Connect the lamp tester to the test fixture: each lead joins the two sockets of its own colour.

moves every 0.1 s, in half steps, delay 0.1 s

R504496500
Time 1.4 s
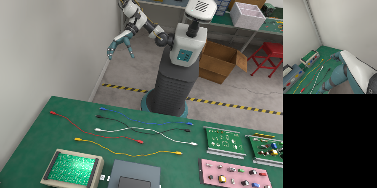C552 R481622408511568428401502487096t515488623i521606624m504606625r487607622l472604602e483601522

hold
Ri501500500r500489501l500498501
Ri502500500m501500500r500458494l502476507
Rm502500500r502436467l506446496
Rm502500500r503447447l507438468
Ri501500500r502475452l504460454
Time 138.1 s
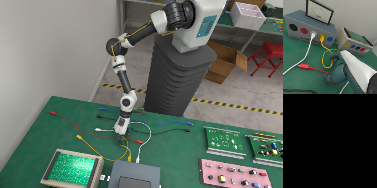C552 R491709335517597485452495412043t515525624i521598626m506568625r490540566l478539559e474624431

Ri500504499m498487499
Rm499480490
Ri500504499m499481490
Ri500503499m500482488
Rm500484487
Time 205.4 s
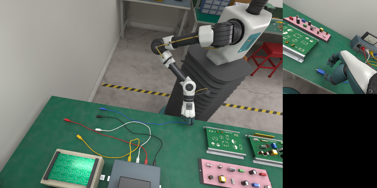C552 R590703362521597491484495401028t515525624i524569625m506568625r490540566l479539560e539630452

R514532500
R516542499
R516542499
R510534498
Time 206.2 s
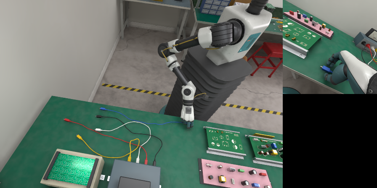C552 R592713362521597491484495401028t515526624i524569625m506568625r490540566l479539560e552641458

hold
R502500500502500502500t500511500i499489500m500489500
hold
R504500501t500506500i500494500m500495500
R502500502t502520493i499491497m499490496r500500498l500500499
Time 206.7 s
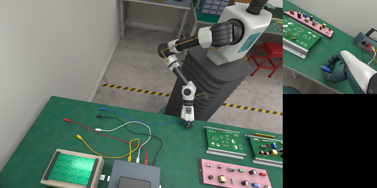C552 R592713362521598492484495401012t515533625i524560625m507560626r490540566l479539560e552641458

R502500502500500500500t505537481i497484493m499483491r500500497l500500497
Rt506541476i496480490m499479488
Rt504532483i497483493m499483491r500500497
Rt504532483i498482492m499482491r500500497l501500498
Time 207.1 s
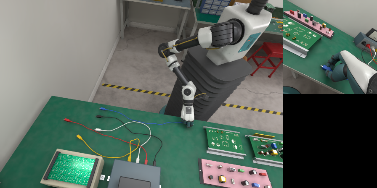C552 R592713362521598492484495401007t516538623i522560625m505559624r490540564l479539557e552641458

Rt503531484i499481492l501501498
R504496499i497482493m498483492r500500497l501501498
R504482497500504500500t501529486i497485494m495484492r500500497l500500498
R502466498500510500500t501527488i497487495m495486493l500500498
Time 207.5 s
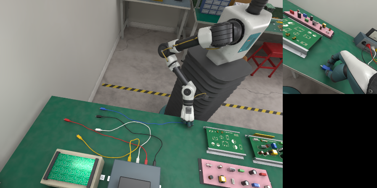C552 R592713362521598492484495401008t517537623i524559625m510559625r490540560l479540555e552641458

R497446496500518500500t501524490i498488496m496486494r500501497l500500498
R493436497500524500500t502523491m499487494l500501498
R486430492500532500500t502522491
R480434491502540500500t502525489i497487495r499501499l500501499
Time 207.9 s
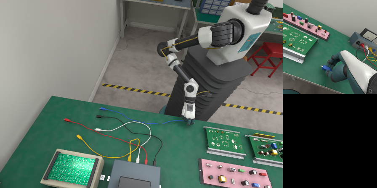C552 R591704362520597490474495404007t515537624i524560625m505559625r490540558l479540553e550639458

R476438488502544500500t503526488i497486494m500487493l500501499
R476442488502544500500t503530486i497483493m500484492r500501499
R473452487502544500500r500502499
R476462488502542500500t504531485i497482493m501484492
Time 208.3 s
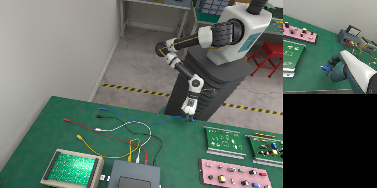C552 R585691360517597485445497416007t515537624i524559625m504558625r490541556l478542551e546638454

R476470488500542500500t504531485i497483493
R477474488500542500500i497485494m501485492
R480482491502536502500t503524490i498488496m500488495r500501499l500500499
R488490492502526502500t502519493i498491497m499490496
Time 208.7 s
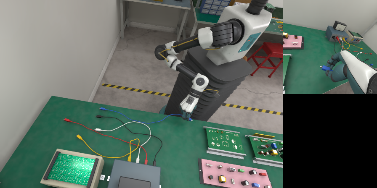C552 R580686358513597481424498435007t515537624i524559625m506558625r490543556l478542551e547642449

R495496497t502517494i498492497m499491496
R502498498500506500500t501516494i498492497m499491496
Rt501514495i498493497m500493496
R504498499m500493497l500500501
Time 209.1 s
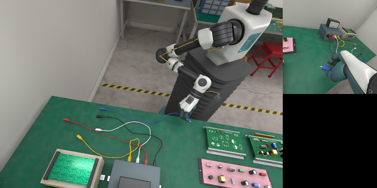C552 R578685357511597481418498442008t515536624i524560625m506559625r490544555l478542550e548644447

Rt501516494i498492497m500492496
Rt501519493i498490497m500490496r500500501 B499498498
Rt502521492i498489496m500489495 B496493494
Rt502522491l501500500 B491485487
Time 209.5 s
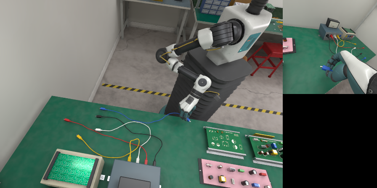C552 R577685357511597481418498443007t515537624i524560625m506559625r490544556l478542551e547644448

Rt502521492 B486478480
Rt501520492 B482472475
B480469472
Rt501519493i498490497m499490496 B479468471
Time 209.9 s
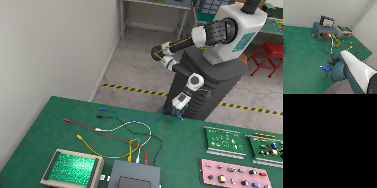C552 R561685363510598480415498447007t515537624i524559625m506559625r490544556l478542551e534644456

B480469471
Ri498491497 B482472474
Rt501518493 B486477479
Rt501517494m500491496 B490484486
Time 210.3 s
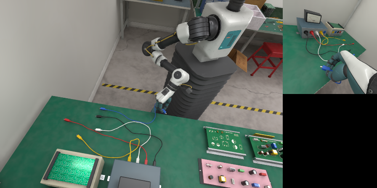C552 R540685372509597479411498454007t515537624i524560625m505558625r490544556l478542551e523645466

Rt501516494i499492497m501492496 B495492492
Rt500515494
hold
Rt500515495i498493498
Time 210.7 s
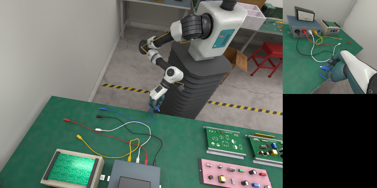C552 R535685374508597479410498456008t515536624i524559625m506559625r490544556l478542551e522645468

Rt501517494
Rt501519493i498492497m499491496
hold
Rt501518494
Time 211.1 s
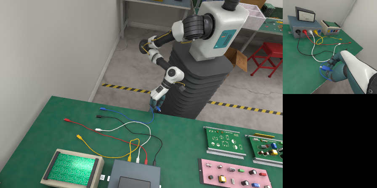C552 R536685374508597479410498456008t515536624i524559625m507559625r490544556l478542551e520644468

hold
hold
R498496482500506500500
R490496461502512499500t500516494i498493498
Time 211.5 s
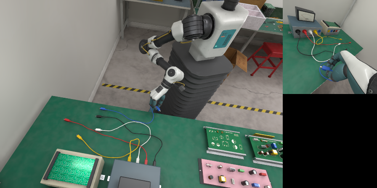C552 R536685374508597479410498456008t515536624i524559625m506559625r490544556l478542551e520644467

R481494428504522501500t500515494m499492496
R474494407504530501500i499493498
R468490392504534501500
R465490394504536501500t500515495
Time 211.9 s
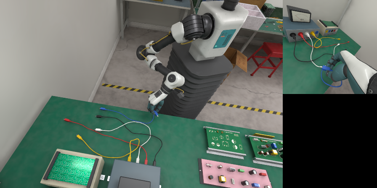C552 R530685360505598480404499471008t515536624i524560625m506559625r490544556l478542551e516651445

R453496410507536502500t501518493i498491497m500491496
R439504430506534500500t501521491i498489496m500489495
R416514455504534501500t501520493i498491497m500490496
R401520471503534501500t501521492i498490496m500489495
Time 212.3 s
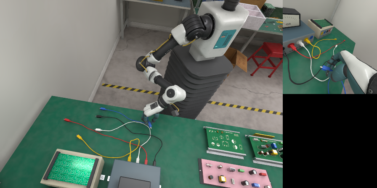C552 R519685344501599484400500494007t515537624i524559625m506559625r490544556l478542551e512648426

R392524483504534501500t501523490i498488495m500488494
R398524481504534501500
R412520472504534501500t501522491i498489496m499489495
R435518461504530501500i498490497
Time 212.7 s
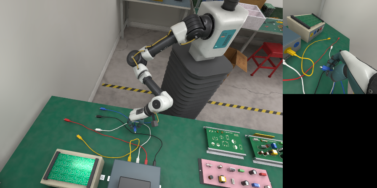C552 R498690341498599486402500517007t515537624i524559625m507559625r490544556l478542551e503637419

R464512458503522501500
R487508462503516501500t502521492i498489496
R500502477
Rt502517494i498491497m500491496
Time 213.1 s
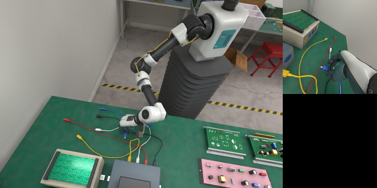C552 R491693333496599489405500532007t515537624i524559625m506559625r490544556l478542551e512645411

Rt501513496i498494498m500493497
hold
Rt501513496
R500500489t501512496
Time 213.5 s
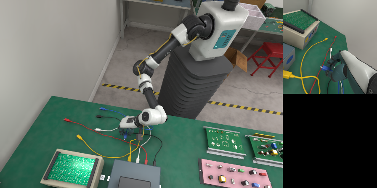C552 R491693333496599489405499532008t515536624i524559625m506559625r490544556l478542551e512646411

R498508469i499494498
R495516444498502501500t501511496m500494497
R494522428m500494498
R495520425t501514495m500493497
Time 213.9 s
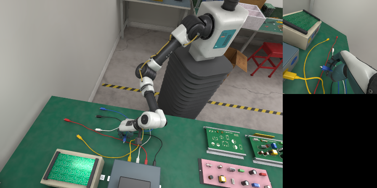C552 R490696326496599489405500533008t516536624i524559625m506558625r490544556l478542551e522650402

R494514436t501518493i498491497m500491496
R495508451t501522492i498489496m499489495
R497504461
R500500475
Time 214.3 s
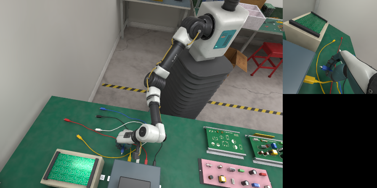C552 R488699314496599489406500533007t516536624i524559625m506558625r490544556l478542551e531650390

Rt501514495i499492497m500492496
Ri499493498m501493497
Rt501512496
Ri499494498m500494497
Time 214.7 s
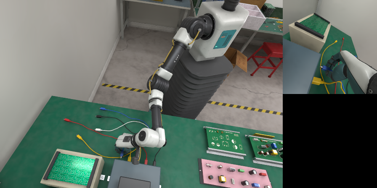C552 R488699311496599489405499533008t516536624i524559626m506558625r490544556l478542551e532649388

R500496500498498501500t500511496
R499494496490492501500t500511497i499495498m499494498
R497494491486484503500t500510497
R497494486488488502500t501513496i499494498
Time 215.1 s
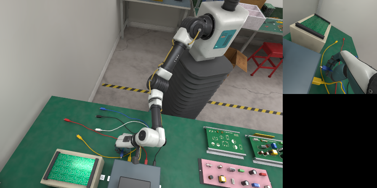C552 R487699310495599485404500530008t516536624i524559625m506558625r490544556l478542551e531650391

R500494483492496501500m500494497
R502496482496504499500t500512496
R503496484498506501500
R502496489500506500500t501511497i499495499
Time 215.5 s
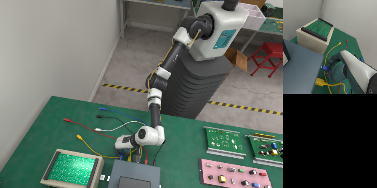C552 R487699307495598480404501527008t515536624i524559625m506559625r490544556l478542551e532650389

Rt502513496i498494498m500493497
Rt503515495i498493498m500491497
Rt503516494i498492497m500491496
Rt503515495i499493498
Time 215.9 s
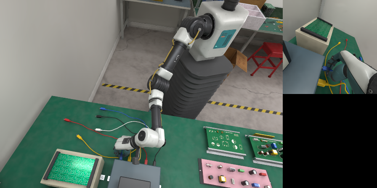C552 R487699307495598481404500529008t514536624i523559626m506559626r490544556l478542551e533649387

R506494492498506501500t503514496
R508494487498516501500m500492497
R509494482498524501500t504513496
R510496480498524501500t504512496i499495498
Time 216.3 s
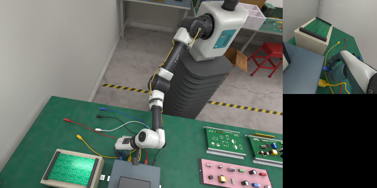C552 R487699306493598482407500536008t514537624i524559626m506560626r490544556l478542551e536648383

R509494478498520501500t504508497i499496498m500493497
R510494475498516501500t505506498m500493497
R508492476496514499500t503506498m500493497r500499501l500499501
R509492478496510499500t503511497i499493498m500490496
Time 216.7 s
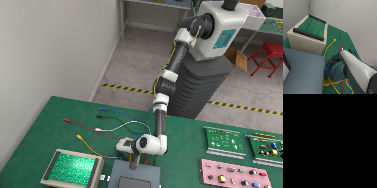C552 R488699305490598484413499548009t513538624i523560625m506563627r490544556l478542551e541644376

R508492480496506499500t504519493i498489496m500485494
Rt506528487i497483494m500479491
hold
Rt506525488i498484494r499500499l501501499
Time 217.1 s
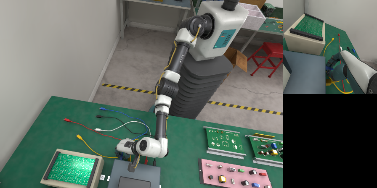C552 R488699304490598484415499553007t512540623i523561626m506564627r490543557l478541552e542643374

Rt505522489m499480491
Rt504520491i498486495m498481492r500501499
Rt504518492i497487495m499482492
R507494489496494499500t504517493m499483493
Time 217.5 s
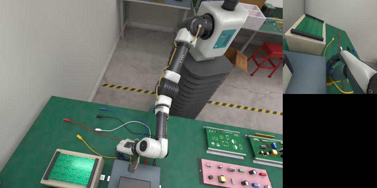C552 R488699304490598484415500553007t513540623i524561626m506564627r490543556l478542551e542643374

R505494496496486499500i498488496
R503492501496480499500
R502494506498478501500t504519492i498487495
R502494506498484501500
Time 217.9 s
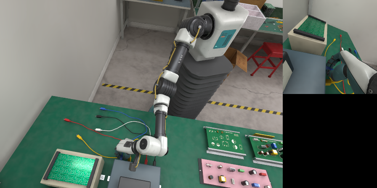C552 R488699304491598482412500547007t514540623i524561626m505563627r490543556l478542551e539645378

Rt502519492m501486494
R503494503
Rt501518493i498488496m500488495
hold
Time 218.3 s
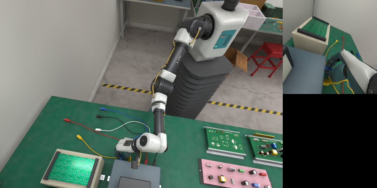C552 R488699304492598481409500541007t515539624i524561626m506562626r490543556l478542551e537647382

Rt499513495i498492497m500492497
Rt500504499i499498499m501497499
Rt500499500i500501500m501501500
Rt500497500i500503500m500503500
Rt500494500i500505500m500505500
Rt500488500i499509499m500508499r500500503l500499501
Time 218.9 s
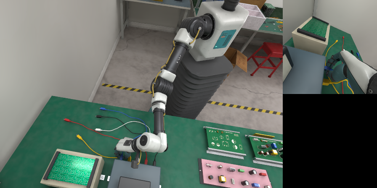C552 R488699305492598481409500541013t515536624i525563626m506564627r490543556l478542551e537648382

Rt500490500i499506499m500507498r500498506l501498505
R501496504i499502500m500502499r500496505l500498504
Ri500499500r500498505l501498504
Rm500497500r500500503l500498503
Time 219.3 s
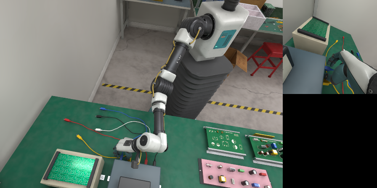C552 R488699304492598481409500540029t515526624i524570625m506571625r490541561l479540555e537648382

Rr500501503
Rm500499500r500500502l500500502
R501492504500498500500r500500502
R503480508502494499500r500499501l500501501
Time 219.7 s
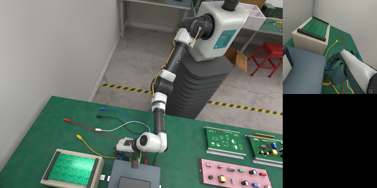C552 R488699305492598481408500540028t515526624i524569625m506568625r490541565l479538558e537648382

R505468513504488501500l500501501
R513458519507480502500
R523456522508472506500
R535464520510466505500
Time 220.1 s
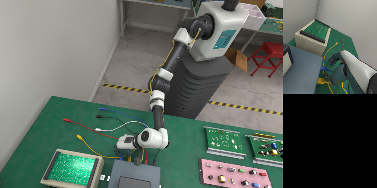C552 R490692307493598484404498529028t515526624i524569625m506568625r490540566l478539559e532649388

R541472520513462506500r500500501
R543476519515460505500
R543478519513458506500
R542478517513460506500
